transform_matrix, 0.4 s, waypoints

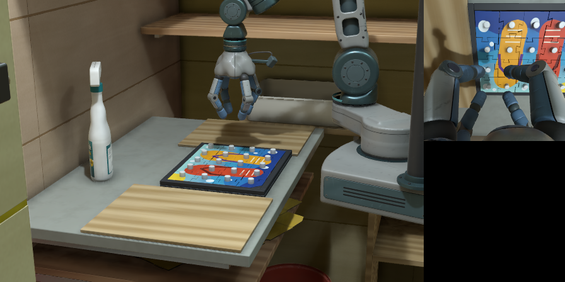R 477 16 135, 1 -1 -100, 48 87 0, 50, tips 0 -34 158, 35 0 158, 0 34 158, -34 0 158. Base. Camera -466 1528 614, 53 -79 -30, -83 -55 -2
matrix: -0.875 0.484 0.008 0.477 0.484 0.875 -0.006 0.016 -0.010 -0.001 -1.000 0.135; gripper: 0.050; thumb: 0.000 -0.034 0.158; index: 0.035 0.000 0.158; middle: 0.000 0.034 0.158; ring: -0.034 0.000 0.158
base: 0.000 0.000 0.000

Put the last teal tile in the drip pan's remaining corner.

matrix: -0.869 0.494 -0.002 0.435 0.494 0.869 -0.007 0.015 -0.002 -0.007 -1.000 0.166; gripper: 0.049; index: 0.034 0.000 0.158; middle: 0.000 0.035 0.158
base: 0.000 0.000 0.001
